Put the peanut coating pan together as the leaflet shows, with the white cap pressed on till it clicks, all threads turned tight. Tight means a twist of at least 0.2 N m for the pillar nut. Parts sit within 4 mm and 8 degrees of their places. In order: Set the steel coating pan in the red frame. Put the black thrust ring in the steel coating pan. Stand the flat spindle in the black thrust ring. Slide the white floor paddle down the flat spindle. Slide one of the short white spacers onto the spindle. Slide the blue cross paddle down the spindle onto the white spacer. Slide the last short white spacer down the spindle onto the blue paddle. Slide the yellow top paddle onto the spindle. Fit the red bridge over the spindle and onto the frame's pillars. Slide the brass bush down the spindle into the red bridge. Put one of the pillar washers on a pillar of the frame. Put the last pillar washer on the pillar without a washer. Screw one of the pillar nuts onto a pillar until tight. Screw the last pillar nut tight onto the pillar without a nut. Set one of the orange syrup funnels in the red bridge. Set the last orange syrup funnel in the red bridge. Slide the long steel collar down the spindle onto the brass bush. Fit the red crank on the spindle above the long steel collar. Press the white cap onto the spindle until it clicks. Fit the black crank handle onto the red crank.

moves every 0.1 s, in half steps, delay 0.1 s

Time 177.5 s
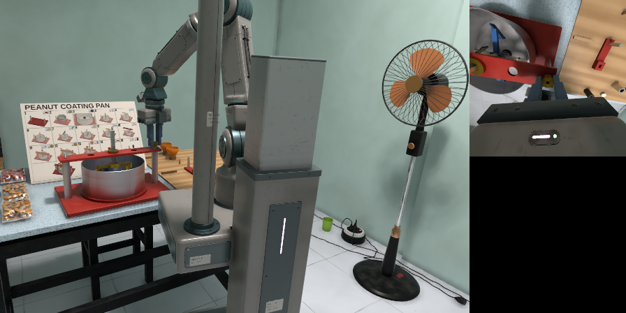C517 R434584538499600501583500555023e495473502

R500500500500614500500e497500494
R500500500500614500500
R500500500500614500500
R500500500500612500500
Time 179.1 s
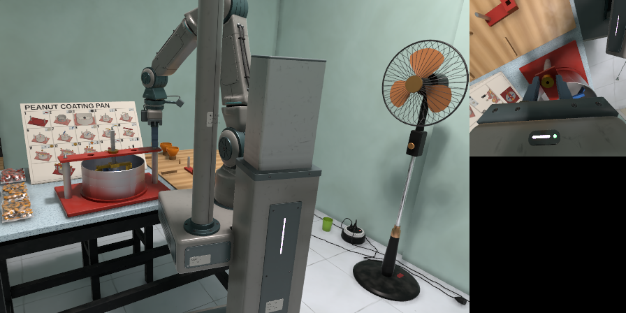C517 R434584538499600501525502403034e492473498

R500500500500494500500
R500500500500464500500
R500500500500430500500
R502500500500406500500
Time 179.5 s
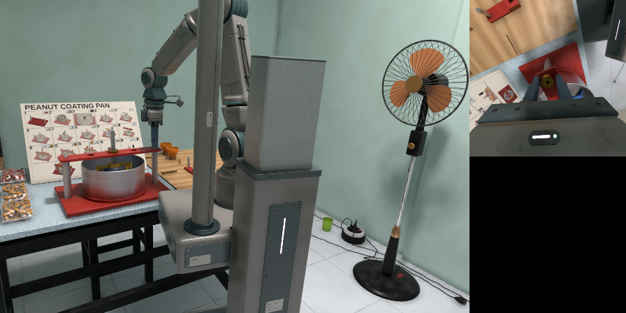C517 R434584539499600501550502413034e493473498

R502500500500394500500
R500500500500388500500
R500500500500386500500e509502515
R500500500500386500500
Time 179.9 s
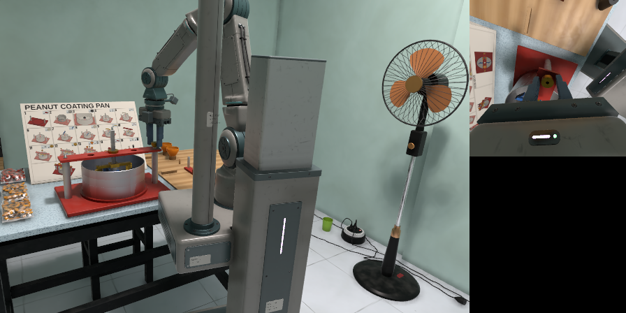C517 R434584538499600501594502466034e494473500

R502500500500386500500
R500500500500386500500
R500500500500386500500
R500500500500386500500
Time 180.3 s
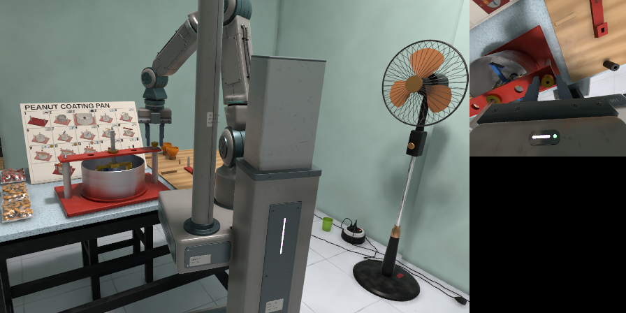C517 R434584539499600501582500557034e496473502

R500500500500386500500
R500500502500388500500
R500500502500388500500
R500500500502386500500e514504520
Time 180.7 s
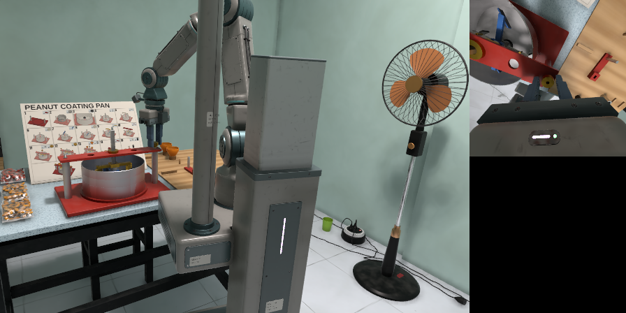C517 R434584539499600501523499597034e497474505

R500500500502386500500
R502500502500386500500
R500500500500386500500
R500500500500386500500
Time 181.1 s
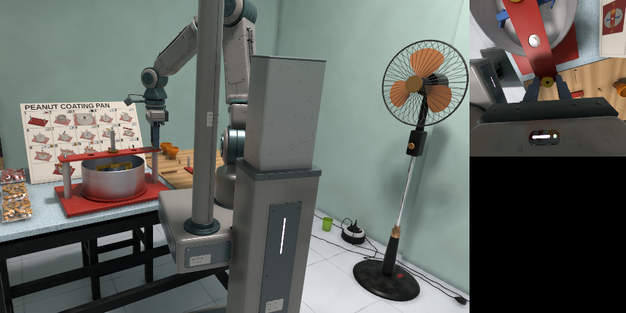C517 R434584539499600501434498575034e501475509

R500500500500388498500
R500500500500388500500e523516541
R498500500500386500500
R500500500500386500500
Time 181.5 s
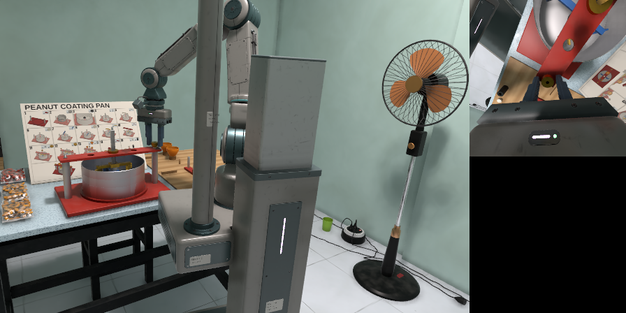C517 R434584539499600501400499501034e505478518

R500500500500388500500
R500500500500394500500
R500500500500404500500
R500500500500422500500
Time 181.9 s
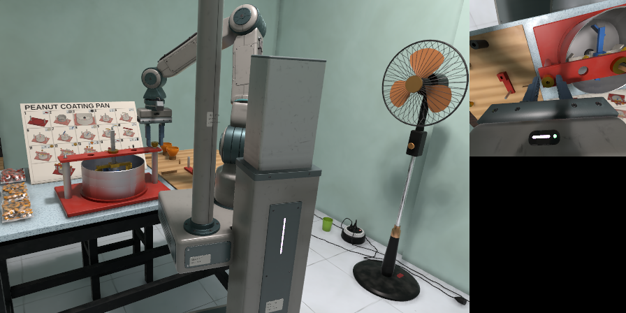C517 R434584539499600501428500430034e511483528

R500500500500442500467
R500500500500470500500
R500500500500490500500
hold
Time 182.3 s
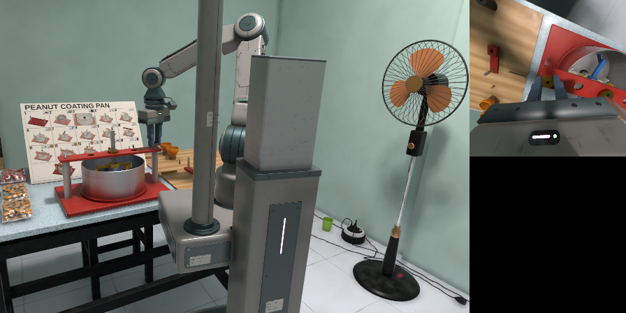C517 R434584539499600501450501413023e513486532

R500500500500506500500
R500500500500536500500
R500500500500570500500
R500500500500594500500
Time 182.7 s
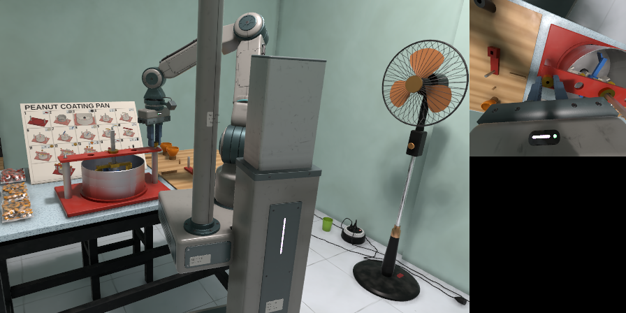C517 R434584539499600501429500429023e511483528

R500500500500608500500
R502500500500612500500
R502500500500614500500
R502500500500614500500
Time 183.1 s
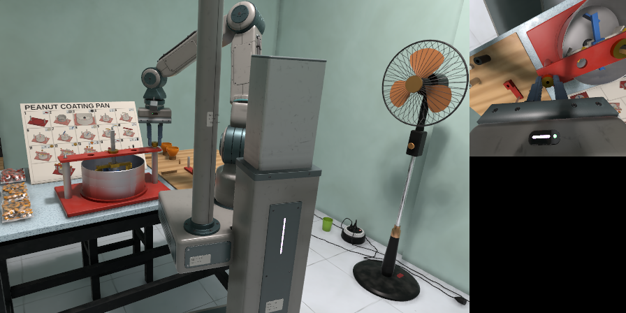C517 R434584539499600501400499503023e505477517

R500500500500614500500
R500500500500612500500
R500500500500612500500
R500500500500614500500
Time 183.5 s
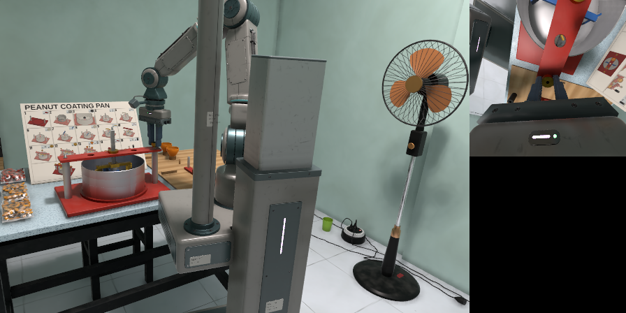C517 R434584539499600501428498569023e500475509

R500500500500614500500
R500500500500614500500
R500500500500614500500
R500500500500614500500
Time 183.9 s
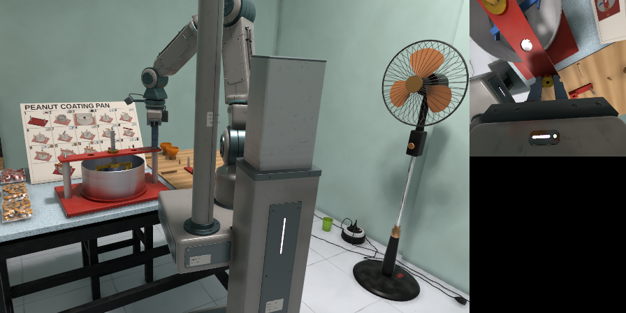C517 R434584539499600501504499600023e497473504

R500500500500612500500
R500500500500612500500
R500500500500614500500
R500500500500614500500
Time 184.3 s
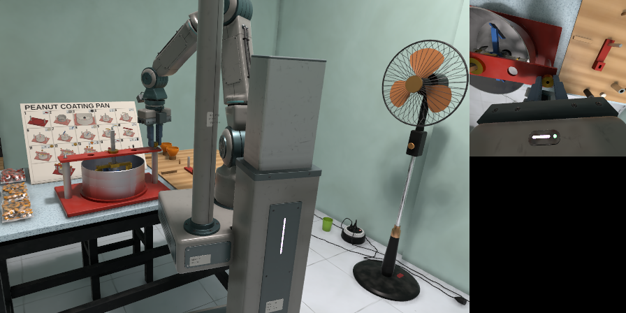C517 R434584538499600502577500564023e495473501

R500500500500614500500
R500500500500614500500
R500500500500614500500
R500500500500614500500
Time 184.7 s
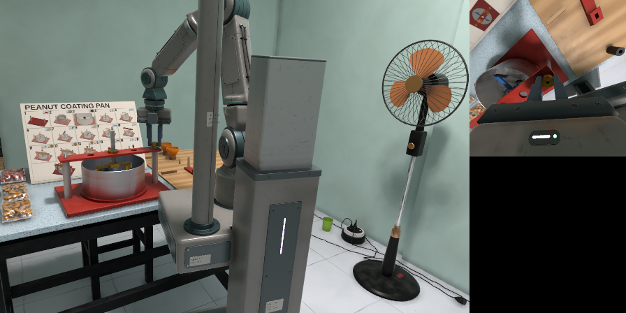C517 R434584538499600501599501485023e494473499

R500500500500612500500e498500498
R500500500500606500500
R500500500500598500500
R500500500500578500500
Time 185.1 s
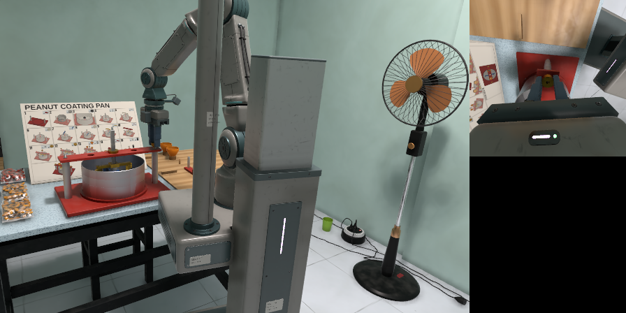C517 R434584538499600501551501414023e493473499

R500500500500558500500
R500500500500532500500
hold
hold
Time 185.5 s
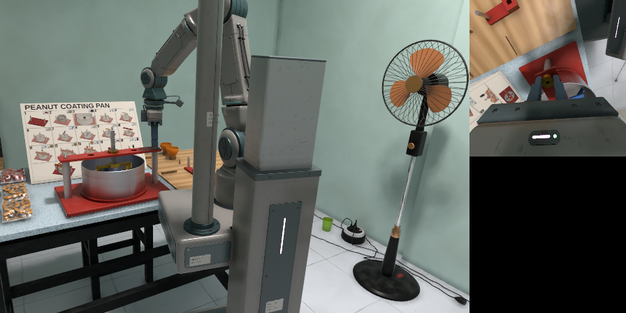C517 R434584538499600501526501403023e492473498

R500500500500500500511
hold
R500500500500494500500
R502500500500464500500
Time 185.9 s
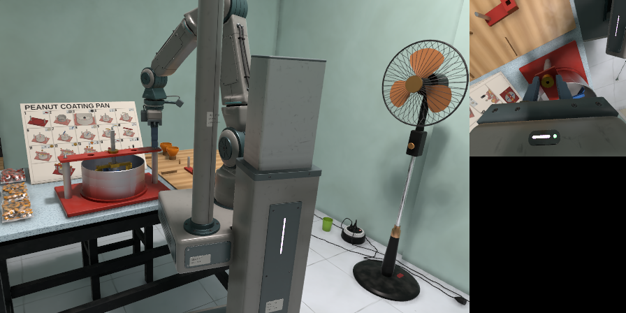C517 R434584538499600501527501404034e492473498

R502500500500432500500
R500500500500406500500
R500500500500392500500
R500500500500388500500
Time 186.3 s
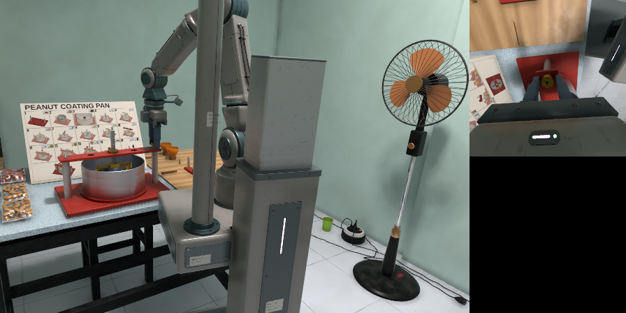C517 R434584538499600501572501431034e493473499

R502500500500388500500
R500500500500386500500
R500500500500386500500
R500500502500386500500e511502516
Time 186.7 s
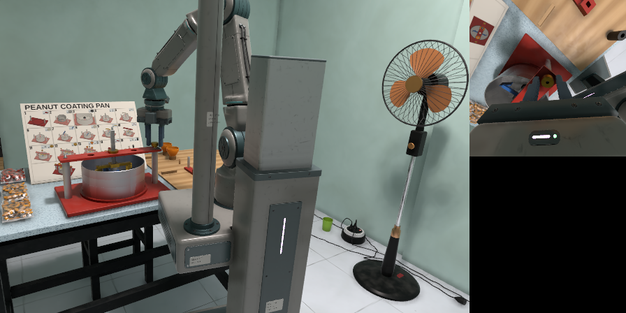C517 R434584538499600502600501507034e494473500

R502500502500386500500
R502500502500386498500
R500500498500386498500
R498500500500386500500
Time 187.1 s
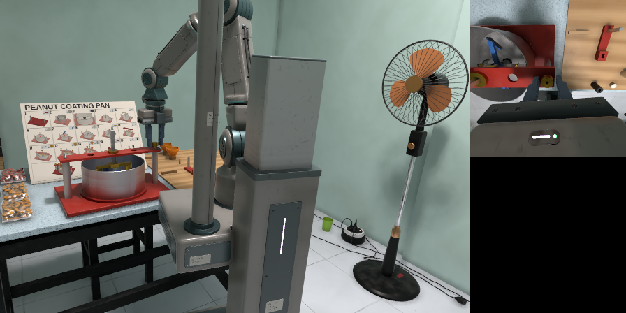C517 R434584538499600502561499580034e496473504

R500500502500386500500
R500500500500388500500
R500500500500388500500
R500500500500386500500e516506524
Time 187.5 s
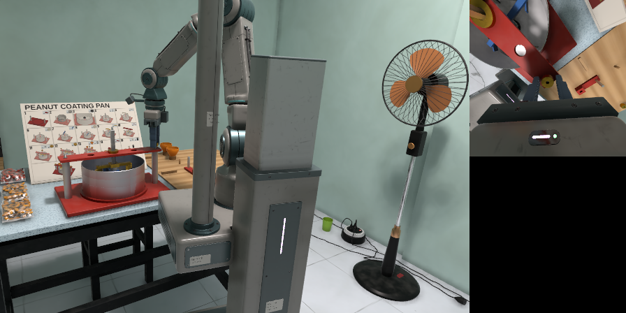C517 R434584539499600501482498598034e499474507

R500500500500386500500
R500500502500386500500
R500500500500386500500
R500500500500388500500
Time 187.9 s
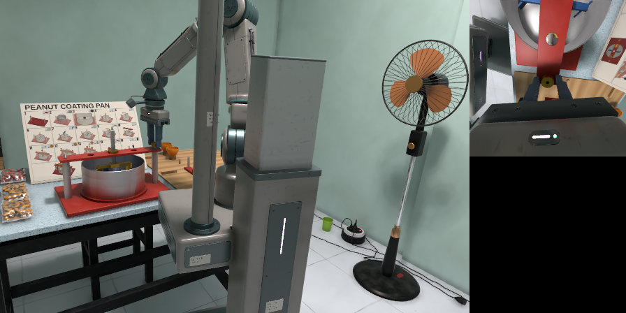C517 R434584539499600501414498551034e502476513

R500500500500388500500e526518542
R500500500500386500500
R500500500500388500500
R500500500500394500500
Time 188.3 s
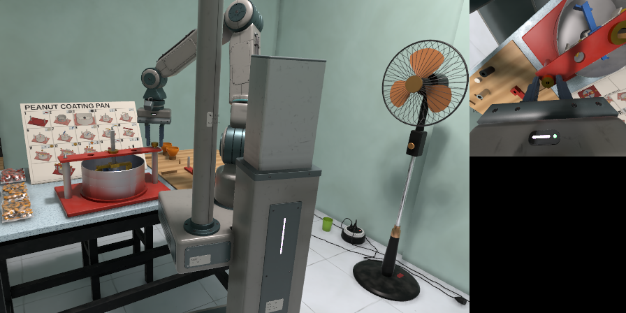C517 R434584539499600501405499470034e508480522

R500500500500404500500
R500500500500422500500
R500500500500442500467
R500500500500468500500
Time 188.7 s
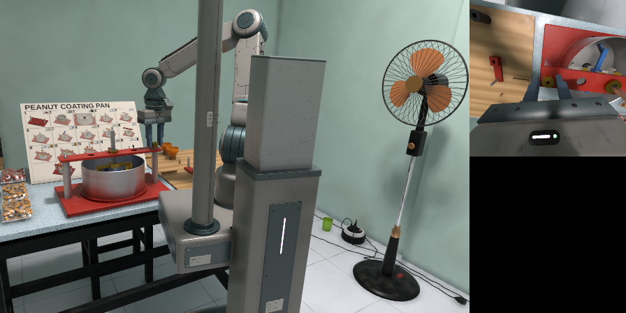C517 R434584539499600501446500416032e512485531

R500500500
hold
R500500500500508500500
R502500500500536500500
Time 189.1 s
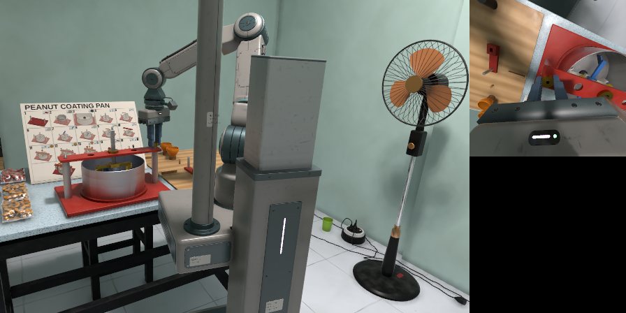C517 R434584539499600501449500414023e513486532

R502500500500568500500
R502500500500594500500
R502500500500608500500
R502500500500614500500
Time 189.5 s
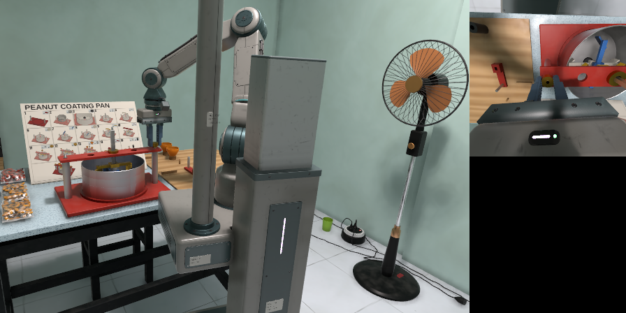C517 R434584539499600501412499452023e508480522

R502500500500614500500
R502500500500614498500
R500500500500614498500
R500500500500614500500
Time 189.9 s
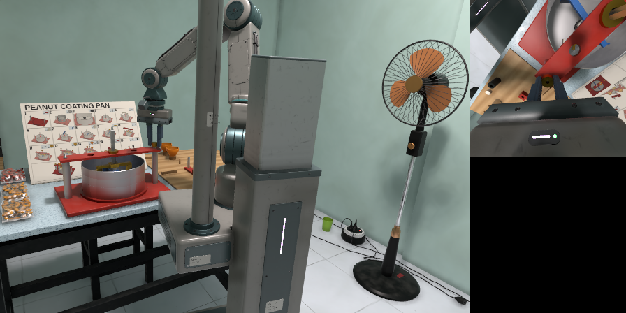C517 R434584539499600501410499543023e502476512

R500500500500614500500
R500500500500614500500
R500500500500614500500
R500500500500614500500
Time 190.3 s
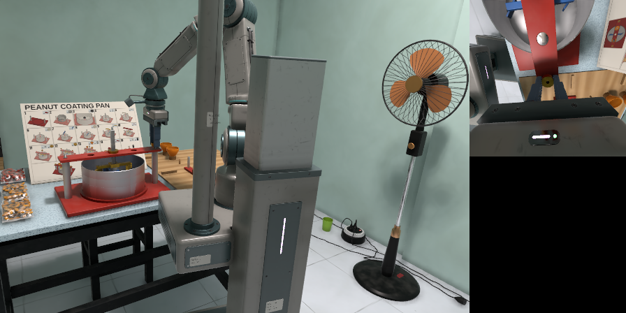C517 R434584539499600501462498593023e499474506

R500500500500614500500
R500500500500614500500
R500500500500614500500
R500500500500612500500
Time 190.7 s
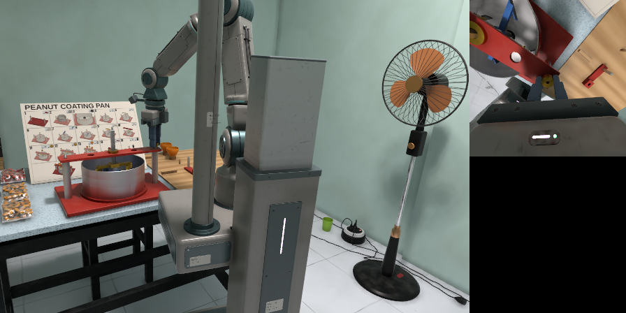C517 R434584538499600501554499584023e496473503

R500500500500612500500
R500500500500614500500
R500500500500614500500
R500500500500614500500
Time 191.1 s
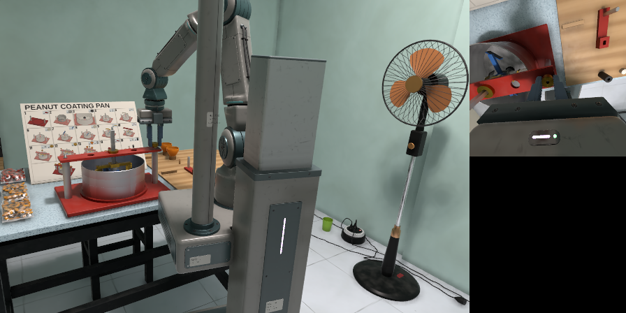C517 R434584538499600501599501517023e494473500

R500500502500614500500
R500500502500614500500
R500500502500612500500
R500500502500606500500e500500500
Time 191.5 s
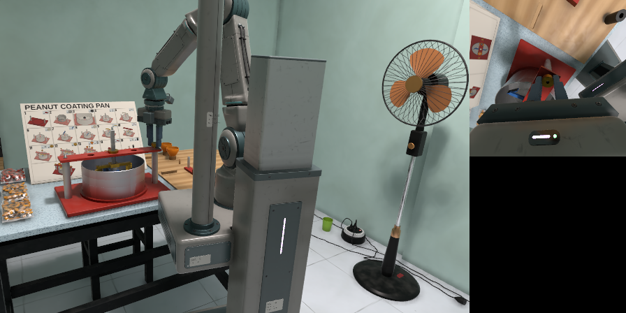C517 R434584538499600501584502446023e493473499

R500500502500598500500
R500500500500580500500
R500500500500558500500
R500500500500532500500
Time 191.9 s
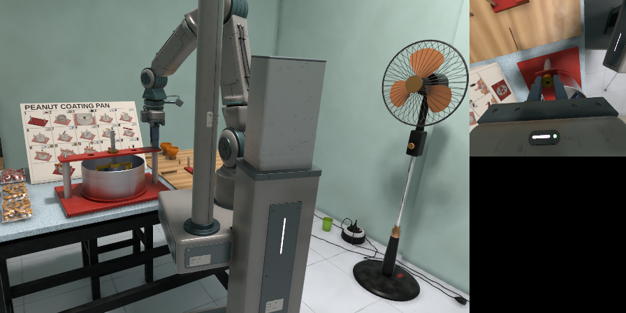C517 R434584538499600501534501406023e492473498

hold
hold
R502500500500500500511
hold
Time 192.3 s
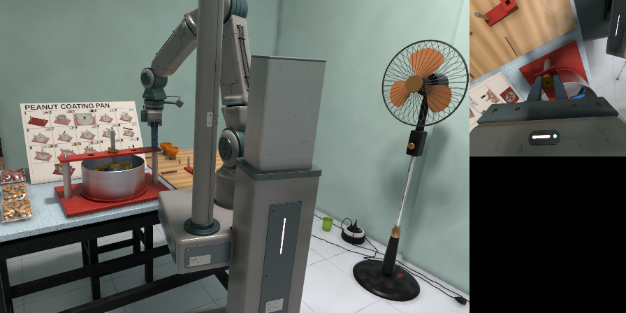C517 R434584538499600501525501403023e492473498

hold
hold
R500500500500494500500
R500500500500466500500
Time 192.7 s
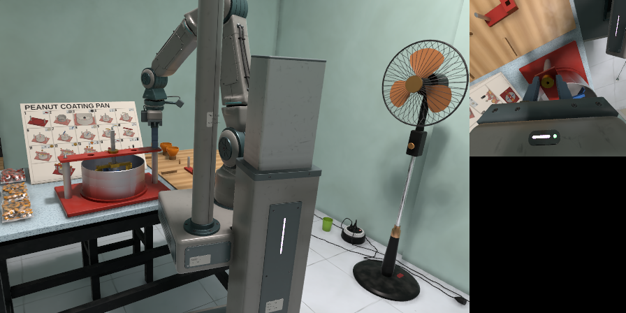C517 R434584538499600501527501404034e492473498

R500500500500436500500
R500500500500412500500
R500500500500400500500
R500500500500396500500
